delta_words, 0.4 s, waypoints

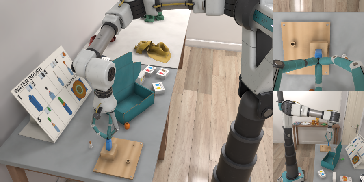R -112 775 748, 0 100 0, -73 0 69, 3, tips 0 -8 199, 7 4 199, -6 4 199. Base. Camera 893, 0 60 80, 100 0 0

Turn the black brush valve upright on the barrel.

R down 18 tipaway 0 close 3t500504499i494497498m506496498 B500500500
